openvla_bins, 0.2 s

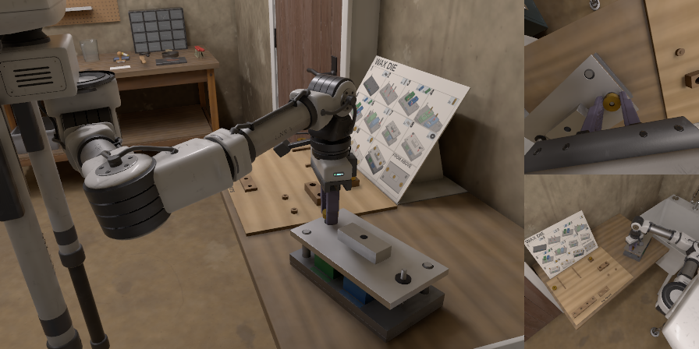R 126 71 806, 5 90 43, -11 -43 90, 29. Base. Camera 519, -5 -90 -43

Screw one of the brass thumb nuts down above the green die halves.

128 128 128 128 127 128 0 128 128 128
